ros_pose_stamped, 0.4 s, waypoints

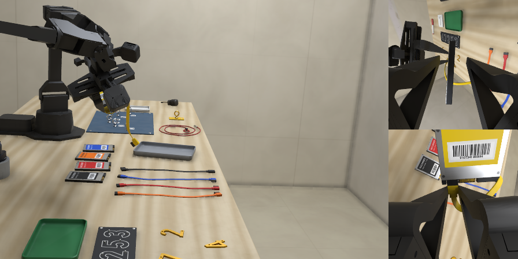R 319 -97 221, 6 61 -79, 85 38 36, 13. L 281 -13 263, 10 -81 -58, 5 58 -81, 37. Camera 478 -1294 468, 5 97 -23, 100 -3 6
right_pose: {position: {x: 0.3189, y: -0.0967, z: 0.2208}, orientation: {x: -0.471, y: -0.820, z: -0.295, w: 0.136}}
right_gripper: {position: 0.0130}
left_pose: {position: {x: 0.2807, y: -0.0127, z: 0.2631}, orientation: {x: -0.001, y: 0.888, z: -0.456, w: 0.055}}
left_gripper: {position: 0.0366}

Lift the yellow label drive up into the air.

right_pose: {position: {x: 0.3189, y: -0.0966, z: 0.2207}, orientation: {x: -0.471, y: -0.820, z: -0.295, w: 0.136}}
right_gripper: {position: 0.0030}
left_pose: {position: {x: 0.2806, y: -0.0205, z: 0.2562}, orientation: {x: -0.001, y: 0.889, z: -0.455, w: 0.054}}
